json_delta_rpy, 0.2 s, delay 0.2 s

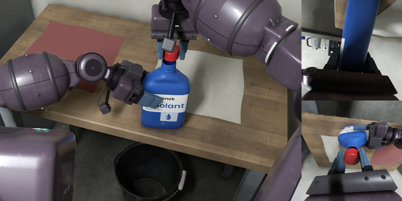R 748 -55 1015, 1 -1 -100, -28 96 -1, 38. L 743 -28 876, 21 -89 -41, 97 23 -1, 57. Camera 129 -145 1519, 67 14 -73, 26 -97 5

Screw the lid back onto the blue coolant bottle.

{"right": {"position": {"x": 0.1, "y": -0.2, "z": -4.6}, "grip": 0.32}, "left": {"grip": 0.54}}
